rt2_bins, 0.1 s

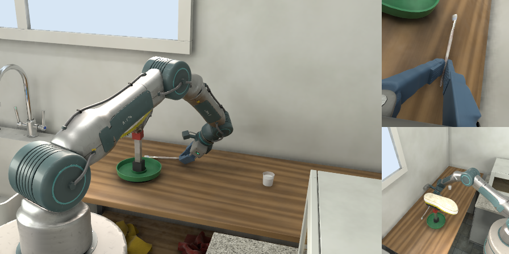R 749 48 20, 14 65 -75, 92 20 34, 3. Base. Camera -499 -574 692, 84 40 -36, 44 -90 3

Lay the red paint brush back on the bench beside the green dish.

0 128 128 127 128 128 128 255 128 128 128
